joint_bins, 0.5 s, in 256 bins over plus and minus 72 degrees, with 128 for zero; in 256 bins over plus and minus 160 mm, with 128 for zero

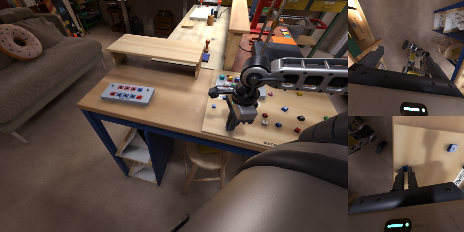R joints 106 103 -123 132 -105 79 -27, 256 -384 33, 0 0 -100, 85 -52 0, 10. L joints 152 77 -115 118 -60 115 -118, 290 340 316, 0 0 -100, 30 -96 0, 110. Torso joints 420. Base. Head -34 49. Camera 105 -44 440, 55 -37 -75, -56 -83 0

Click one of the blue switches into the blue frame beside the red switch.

129 129 132 129 131 133 128 1 128 128 128 128 128 128 128 255 128 128 128 128 128 128
